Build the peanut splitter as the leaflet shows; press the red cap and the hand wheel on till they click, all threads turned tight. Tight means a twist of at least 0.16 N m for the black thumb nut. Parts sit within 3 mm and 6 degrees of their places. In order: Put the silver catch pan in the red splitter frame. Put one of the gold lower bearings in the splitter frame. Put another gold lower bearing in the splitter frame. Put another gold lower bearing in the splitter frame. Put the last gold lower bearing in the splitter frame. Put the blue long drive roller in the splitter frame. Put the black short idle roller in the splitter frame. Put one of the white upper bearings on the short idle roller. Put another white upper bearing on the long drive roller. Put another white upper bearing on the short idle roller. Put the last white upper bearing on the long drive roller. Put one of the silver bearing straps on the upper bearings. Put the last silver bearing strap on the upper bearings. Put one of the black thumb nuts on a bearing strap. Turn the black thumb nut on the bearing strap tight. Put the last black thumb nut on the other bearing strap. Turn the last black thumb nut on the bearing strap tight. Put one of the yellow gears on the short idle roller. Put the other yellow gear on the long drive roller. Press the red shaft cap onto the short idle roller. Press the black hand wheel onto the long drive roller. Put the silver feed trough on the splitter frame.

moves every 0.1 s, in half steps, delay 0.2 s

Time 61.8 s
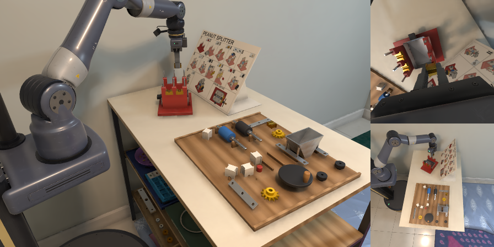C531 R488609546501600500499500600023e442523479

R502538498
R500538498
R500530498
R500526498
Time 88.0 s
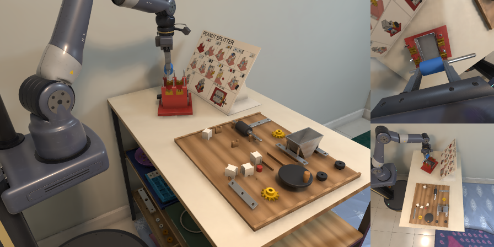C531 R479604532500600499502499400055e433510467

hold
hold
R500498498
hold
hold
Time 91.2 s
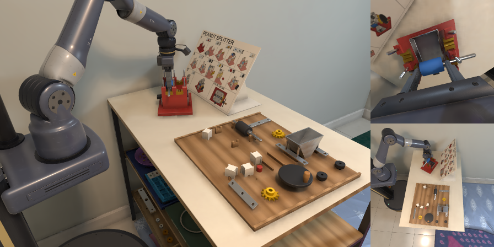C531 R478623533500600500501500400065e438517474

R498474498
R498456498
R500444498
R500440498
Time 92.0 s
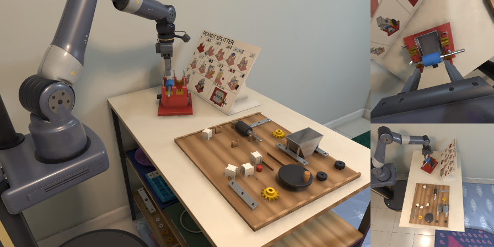C531 R478609533500600500501500400062e434512470

hold
hold
R520492478500496500506
R544486454500492500500
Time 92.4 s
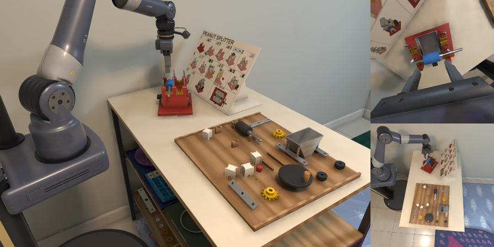C531 R478606533500600500501500400062e434512469

R564484434500490500500
R574484426500488500500
R574484426500488500500
R566486434500488500500
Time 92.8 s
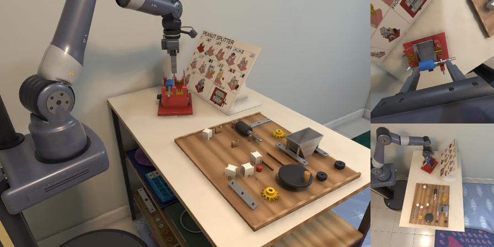C531 R487604525500600500506500400068e437510465

R550490450500490498500
R538494464500494498500
R536494464500494500500
R542496456500492500500
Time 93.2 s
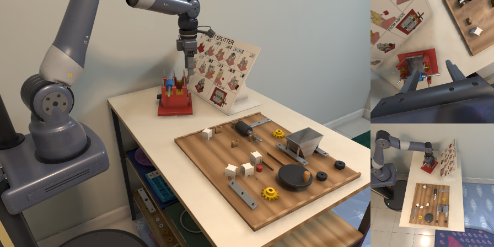C531 R502602511500600500515500401068e442510459

R558500442500490500500
R572504430500488498500
R580512422500486498500
R582518420500486500500
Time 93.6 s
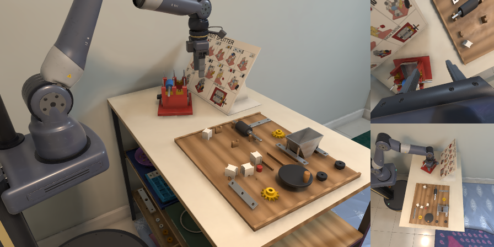C531 R512601502500600500521500402068e447511455

R580530422500486500500
R576542426500486498500
R570560432500488498500
R564572438498490498500
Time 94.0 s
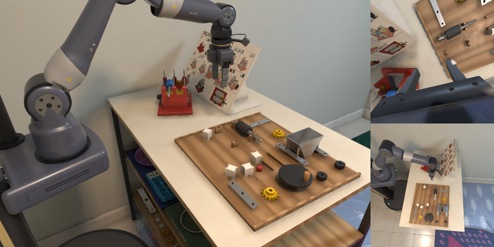C531 R530606485499600500532501405068e458517450

R558578444498490498500
R550578452500492500500
R532568468500494500500
R516554484
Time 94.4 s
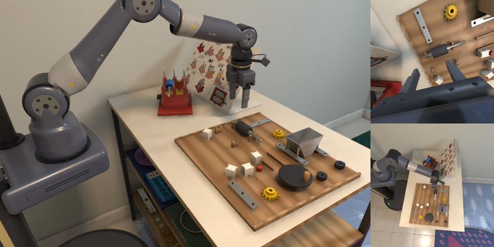C531 R545621471500600500540500408068e471529446

R504530494
R500508498
hold
hold
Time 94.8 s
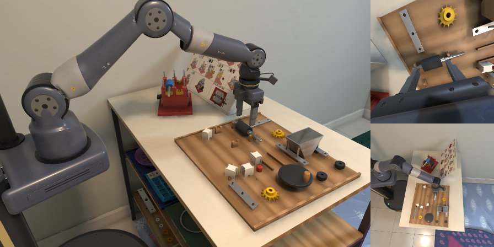C531 R550633466499600500543500409068e477537445

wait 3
R496498500
hold
hold
R498498500
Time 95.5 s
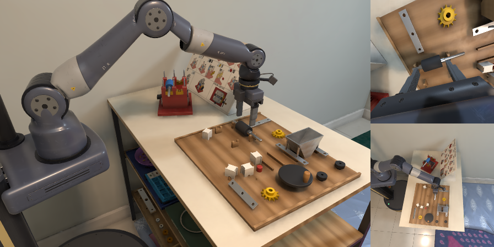C531 R550634466500600500542500409068e477537445

hold
R498500500
R496512500502496498500
R494524500502492498500
R496528498500494498500
R498524498
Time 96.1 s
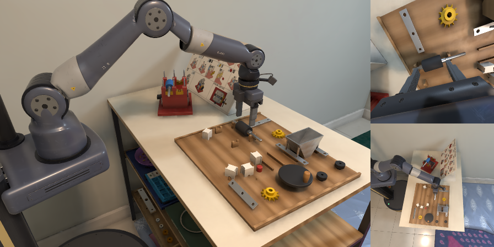C531 R549635467500600500543500410068e477537445

R498512500
R498502500
hold
R498498498500500500460
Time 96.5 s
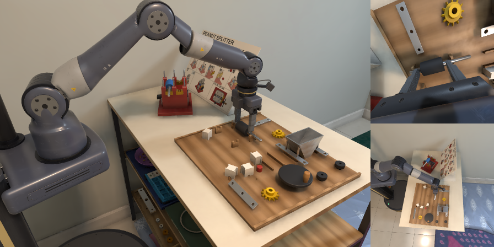C531 R549640467501600500546500411068e478538445

R498498498500500500460
R498498498500500500460
R498498500500500500460
R498498500500500500490
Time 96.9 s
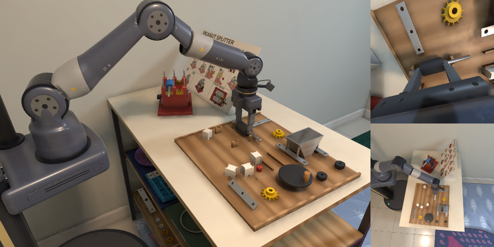C531 R549640467501600500546500411056e478538445

R498498500500500500490
R498498498500500500490
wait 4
R496468502
R490438508
R468428532502506500500
R446436558500512500500
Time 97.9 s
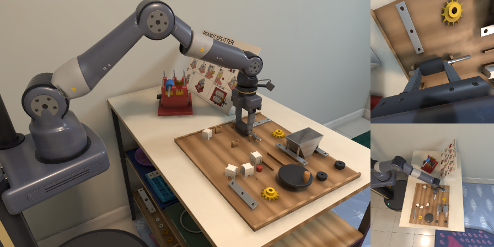C531 R549638467500600500546500411055e477537445

R432444574500514500500
R426452578500516500500
R426454580500516502500
R426454580500516502500
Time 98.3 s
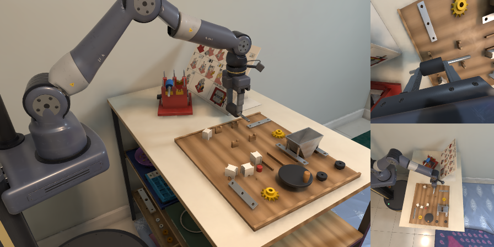C531 R539624478501600500539500408055e467526449

R426456580502516500500
R424454582502516500500
R426456580500516502500
R424456580500516502500
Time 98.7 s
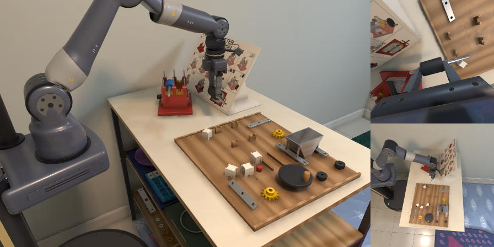C531 R522614496501600500527500404055e456518456

R426454580502516500500
R428456574502516500500
R438462564500514500500
R452470552500510502500
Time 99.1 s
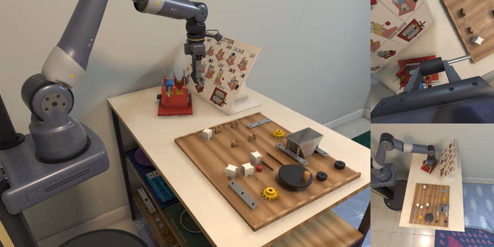C531 R506605514501600500515500401055e446514462

R466478538502508502500
R472488528502506500500
R470502530500506500500
R468520532500506500500
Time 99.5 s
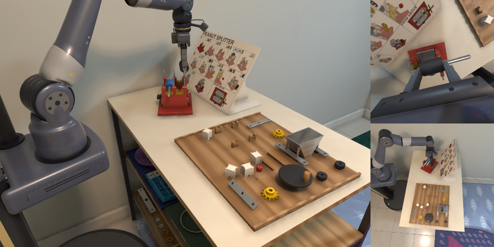C531 R495598526500600500506500400055e440513466

R478536522500504500500
R492538508
R498524500
hold
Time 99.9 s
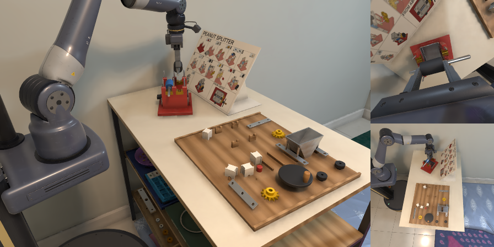C531 R489603533501600500502500400055e439514470

hold
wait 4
R502498496
hold
hold
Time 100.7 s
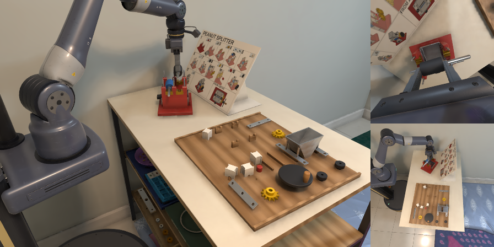C531 R489606533501600500502500400055e439515470

hold
R500514498500502500500
R502530498498502500500
R504538500498502500500
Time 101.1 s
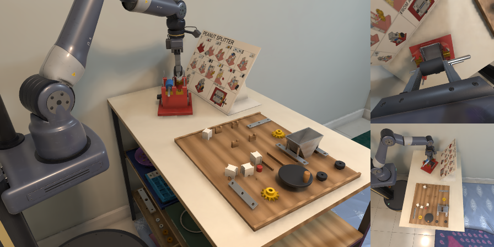C531 R489606533501600500502500400055e439515470

R502536500
R500534498
R500528498
R498524496
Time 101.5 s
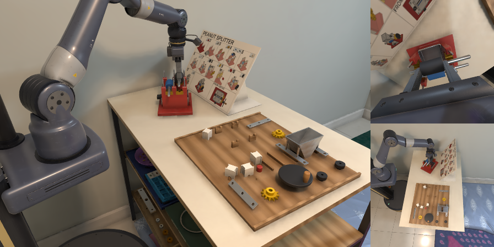C531 R490615533501600499500499400055e441518473

R498520496
R500518498
R500518498
R500510498
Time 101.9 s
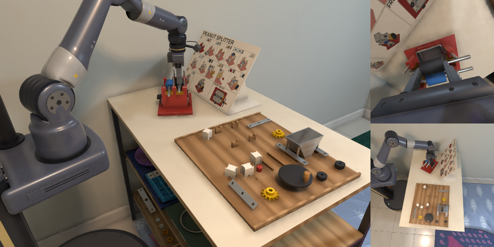C531 R490621533501600499500499400055e443520475

hold
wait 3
R500500498500500500510
R500500498500500500507
hold
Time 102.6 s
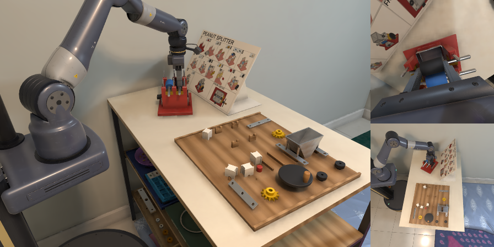C531 R490623533500600499501499400055e443521475

hold
R498488498
R498472498
R498456496
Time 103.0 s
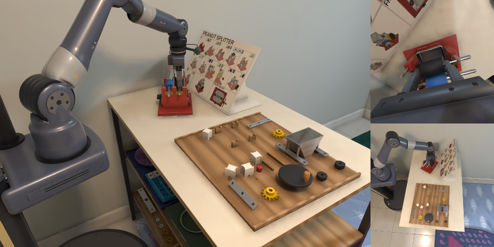C531 R490623533500600499501499400062e443521475

R498444496
R500440496
R500446496
R500460498
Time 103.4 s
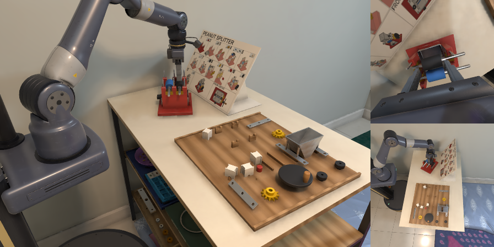C531 R490613533501600499501499400062e441517472

R498482498
hold
hold
R510492468500488500476
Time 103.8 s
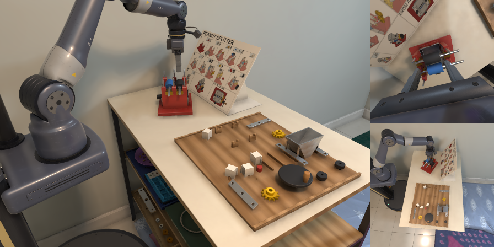C531 R490606533500600499501499400062e440516471

R522484434500474500500
R529480410500466500500
R531480404500464500500
R526484416500468500500
